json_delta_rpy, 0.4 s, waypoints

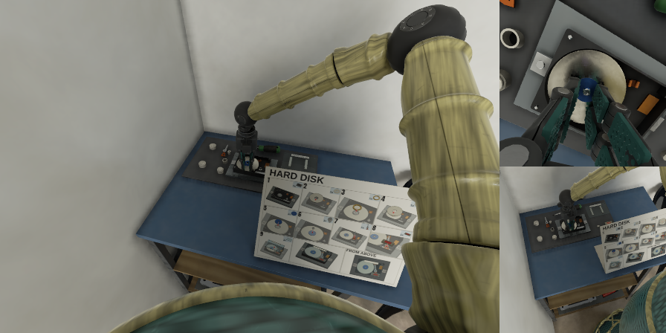R 776 -87 58, 0 0 -100, -18 -98 0, 19. Base. Head -8 46. Camera 130 -11 699, 69 -9 -72, -13 -99 0

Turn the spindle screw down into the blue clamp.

{"arm": {"position": {"x": 2.2, "y": -9.6, "z": -0.3}, "rotation": {"roll": 0.4, "pitch": -0.4, "yaw": 48.5}}, "base": {"forward": -0.1, "left": 0.0, "turn_left": 0.0}}
